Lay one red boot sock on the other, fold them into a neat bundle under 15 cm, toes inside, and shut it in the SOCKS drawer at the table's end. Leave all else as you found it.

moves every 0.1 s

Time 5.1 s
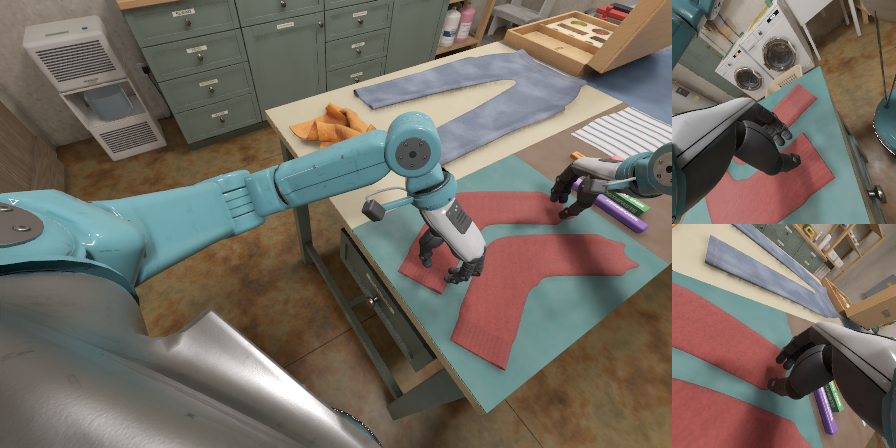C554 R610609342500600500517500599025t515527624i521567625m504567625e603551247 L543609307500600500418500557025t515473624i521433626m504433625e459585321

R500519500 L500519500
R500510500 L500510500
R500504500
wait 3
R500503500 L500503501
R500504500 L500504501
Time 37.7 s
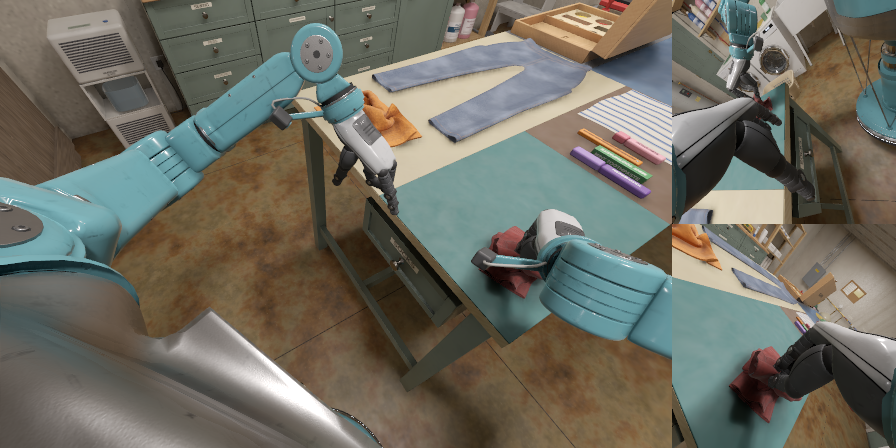C554 R576603310514597522553474581001t516529624i521545624m505545625e613551234 L513594335500600500418500557071t515512623i515395624m506457575e435575328

R496521496502497498500
R498512498501498499500
hold
hold
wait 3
R500500501
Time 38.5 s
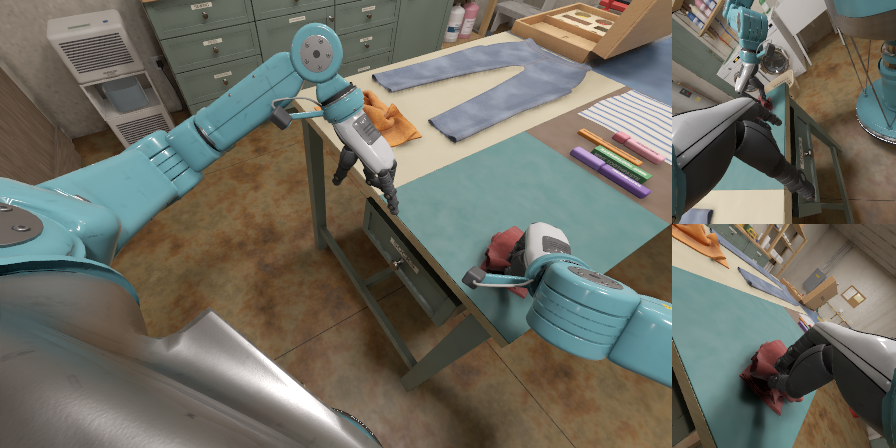C554 R575607310515596523551473582001t516529624i521545624m505545625e612554234 L513594335500600500418500557071t515512623i515395624m506457575e436575328

R500500502
hold
hold
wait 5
R500500499499500501500t502530489i497483491m500492495 Lt500495502i500510502
R499500498498500501500t501517494i499500499m499505499 L500501500501500500500t500489501i500515501
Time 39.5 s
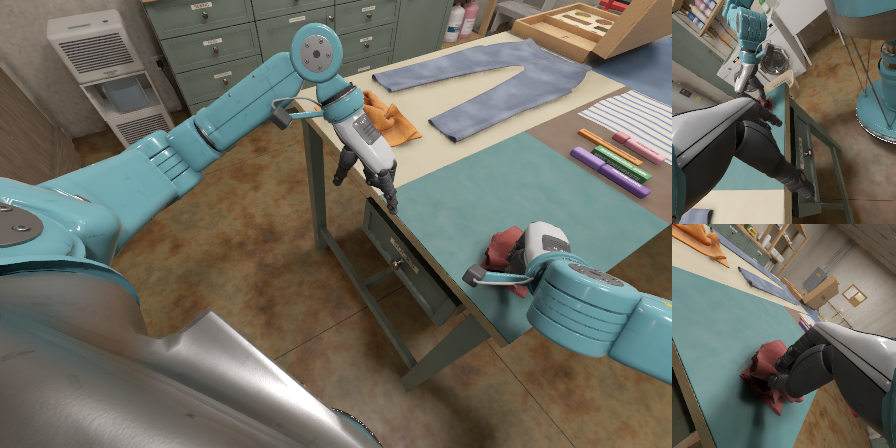C554 R575607310514597522551474582001t516530624i521546624m505545625e612554234 L513594335500600500418500557066t515509624i515400625m506457575e436575328

R498499498498500501500t500496500i500522503m499525503 L499509498505500497500t500488501i500516496
R497499498497500502500t499483501i500531502m500532502 L499519495509499494500t500489499i500512490
R497499497496500503500t499478501i500531499m500526500 L499524494511499492500t500491495i500512483
R496499496495500503500t500486500i500518498m500514498 L498525494512499492500t500489488i501511487
R496499495495500503500i500507499m500506499 L498525494512499492500t500489484i500503493
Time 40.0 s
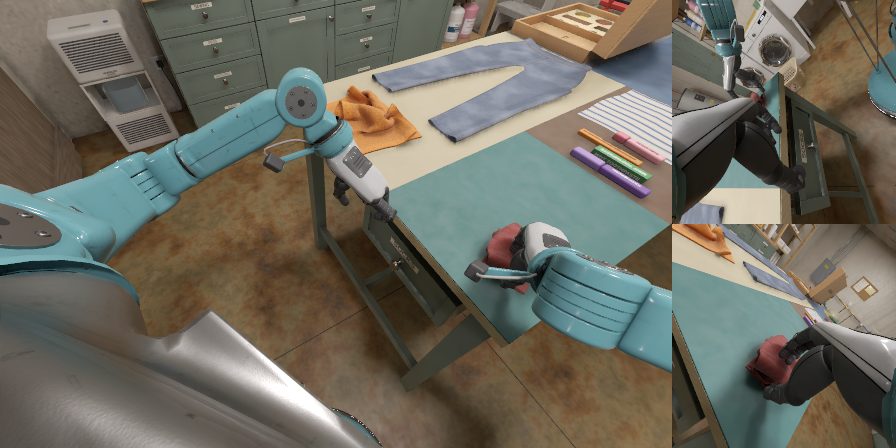C554 R573607308510598515552482583051t515513624i521580625m504579625e612553234 L512604333511598518417499556035t516490617i516423608m506457575e427579322

R496498495495500503500i500501500 L498525493512499491500t501490487i501503498
R496496496495500503500 L499526493512499491500t500496498i501504499
R496494496496500503500 L499526493513499492500t500496504i502510498m500500498
R498491497496500503500e501490502 L499526494513500492500t500498498i500501500m500500499
R499487498496499502500t500498500i500502500m500503500 L499525494512500491500t500499496
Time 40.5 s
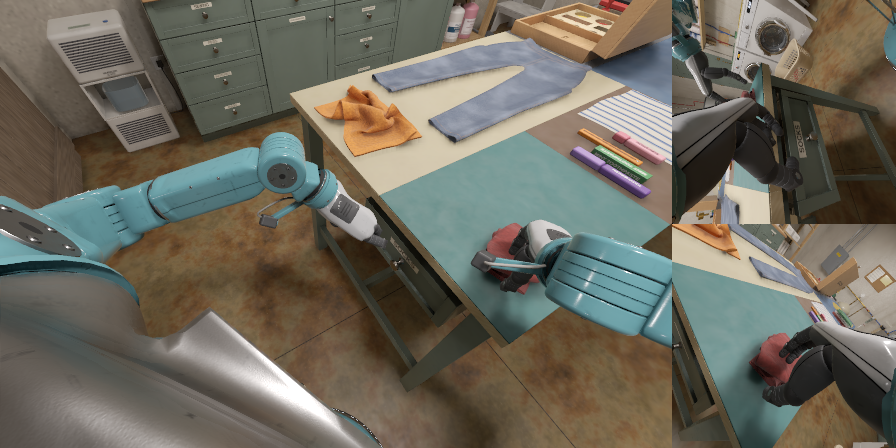C554 R571603305504600507553492585053t515513624i521581625m504580625e613550234 L513618330525588540416499555024t516481610i517429607m506457573e415584311

R500482500495493502500t500493500i500508500m500508500 L499525494512500491500t500501495m500500501
R501480501495486503500t500498500i500502500m500502500 L499525494512500492500t500500498
R504483504496483502500t500494500i500505500m500505500 L500524493512500492500
R506490506497482501500t500498500i500501500m500501500 L501523494512501491500
R506494508498481501500t500493500i500507500m500507500 L501522494512502491500
